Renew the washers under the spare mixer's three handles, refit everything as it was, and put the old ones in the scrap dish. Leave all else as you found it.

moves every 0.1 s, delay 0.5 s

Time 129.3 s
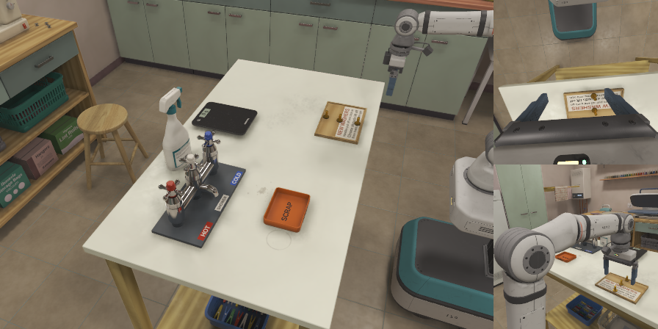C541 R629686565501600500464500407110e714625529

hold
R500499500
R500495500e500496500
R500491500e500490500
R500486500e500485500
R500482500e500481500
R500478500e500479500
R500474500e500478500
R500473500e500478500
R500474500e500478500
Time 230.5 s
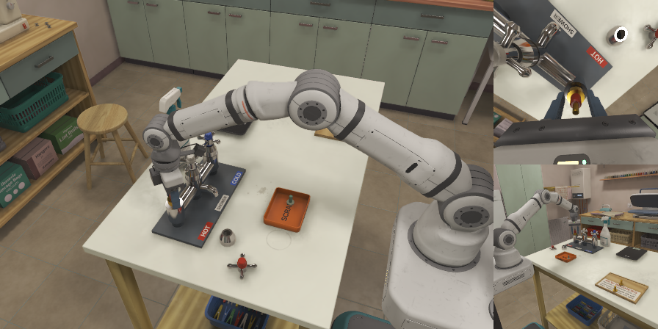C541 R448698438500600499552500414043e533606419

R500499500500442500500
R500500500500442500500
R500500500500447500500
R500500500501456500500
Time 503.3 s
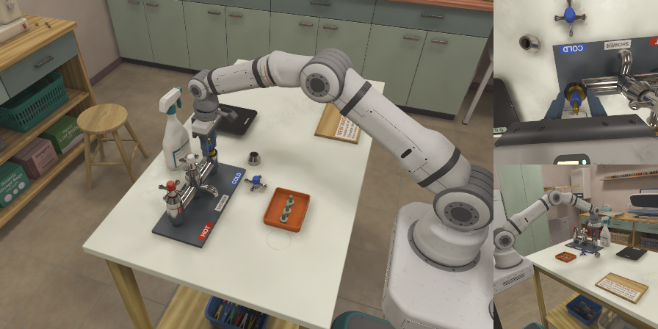C541 R469698492500600499464499407040e543608446

R500500500500521500500
R500500500500536500500
R500500500500547500500
R500500500500554500500
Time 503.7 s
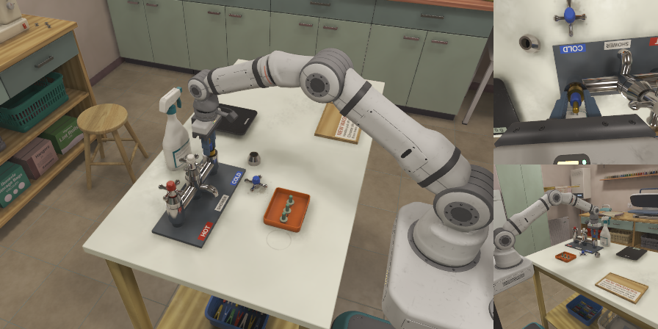C541 R469698492500600499464499407030e543608446

R500500500500556500500
R500500500500557500500
R500500500499557500500
R500500500499556500500
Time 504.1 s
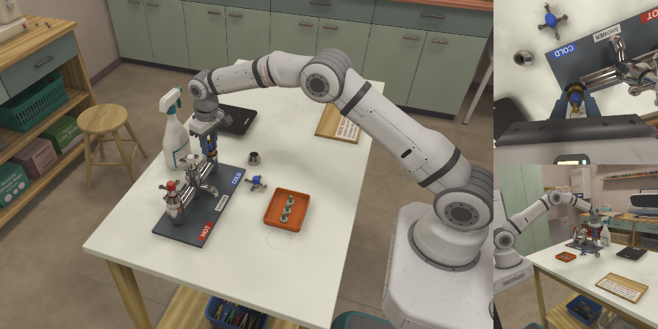C541 R469698492500600500433500426030e543608446

R500500500499556500500
R500500500499551501500
R500500500500542501500
R499500500500530501500
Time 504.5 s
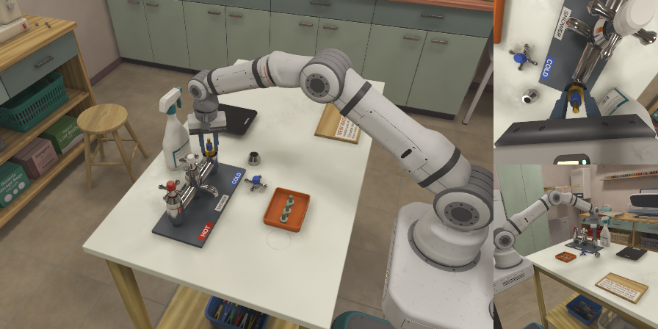C541 R469698492500600500400500496030e543608446

R499500500500520501500
R499500500500511501500
hold
hold
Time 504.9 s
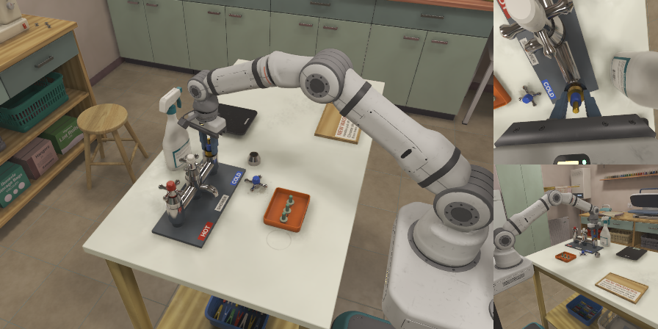C541 R469699492501600500424501565030e543608446

R499500500500500501513
hold
hold
hold
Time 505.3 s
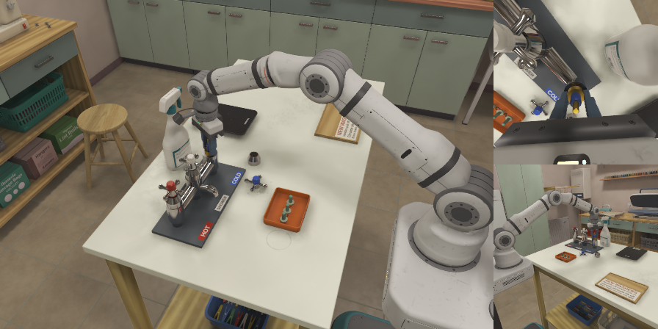C541 R469699492501600500443501582030e543609446

hold
R501499500500492500500
R500500500500480500500
R500500500500466500500
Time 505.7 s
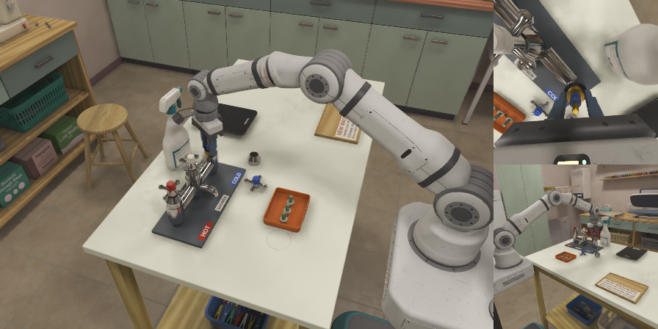C541 R469699492501600500444500583040e543609446

R500500500500455500500
R501499500500450500500
R500499500500448500500
R500499500500447500500
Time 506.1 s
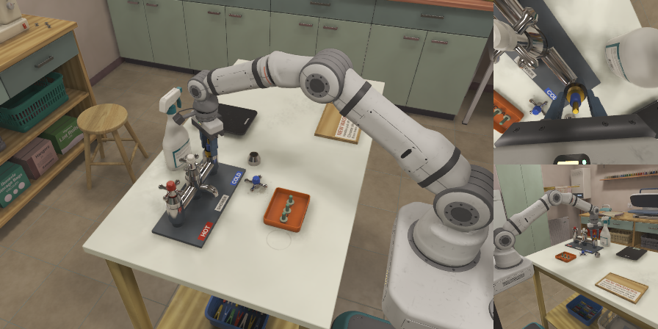C541 R469699492500600500438500578043e543608446

R500500500500447500500
R501500500500453500500
R501500500501461500500
R500500500501475500500
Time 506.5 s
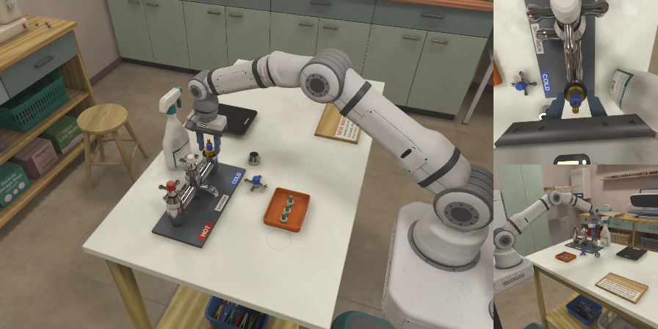C541 R469699492500600500403500526043e543608446

R500500499500489500500
hold
R500499500500500500478
hold
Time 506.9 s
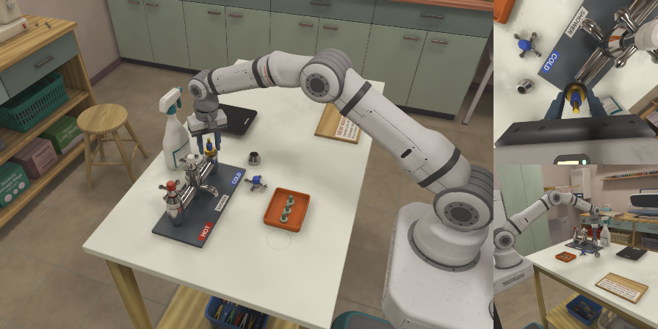C541 R469699492500600499410500457043e543608446

hold
hold
hold
hold
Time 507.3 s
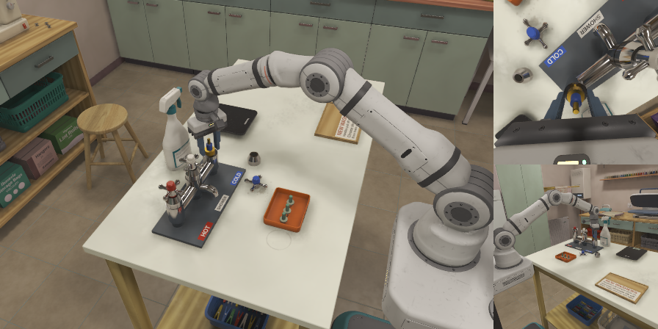C541 R469699492500600500418500443043e543608446

hold
hold
R500500500500512500500
R500500500500524500500
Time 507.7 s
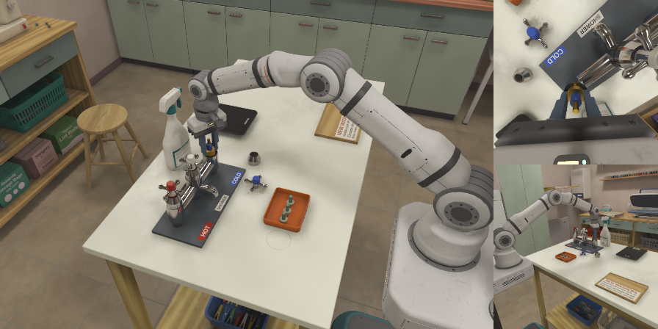C541 R469698492500600500418500443030e543608446

R500500500500530500500
R500500500500531500500
R500500500500531500500
R500500500499531500500
R500500500499530500500
R500500500500530500500
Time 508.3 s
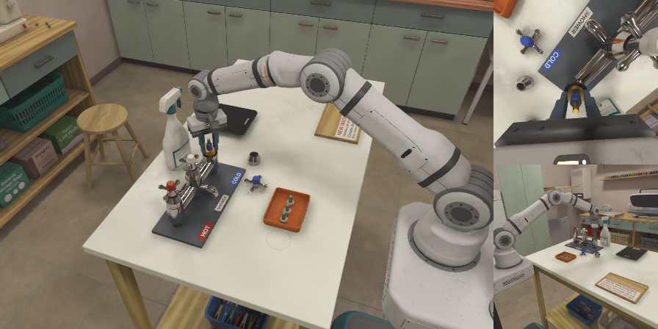C541 R469698492500600500407500462030e543608446

R500500500499531500500
R500500500500499500500
hold
hold
